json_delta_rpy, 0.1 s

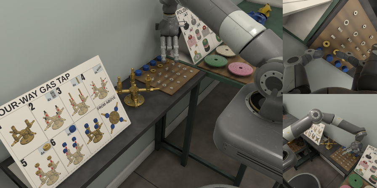R 644 -361 85, -2 2 -100, -64 77 3, 36, tips 0 -31 158, 30 125 157, 0 28 160, -30 123 159. Base. Camera 8 666 727, 49 -62 -61, -79 -62 0

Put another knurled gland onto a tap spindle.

{"arm": {"position": {"x": 0.9, "y": -2.0, "z": -11.7}, "rotation": {"roll": -0.1, "pitch": 0.2, "yaw": 0.1}, "grip": 0.24}}
